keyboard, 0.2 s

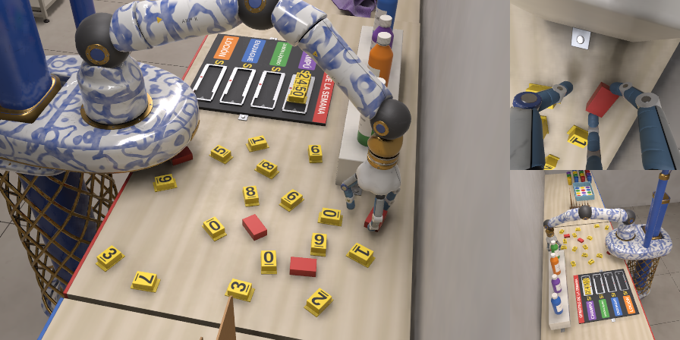R 247 920 855, -1 100 0, 86 1 -50, 61, tips 0 -45 147, 32 16 150, -31 15 149. Base. Camera 945, 0 68 73, 100 0 0

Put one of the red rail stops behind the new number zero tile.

> a5 r13 w1 q1 x15
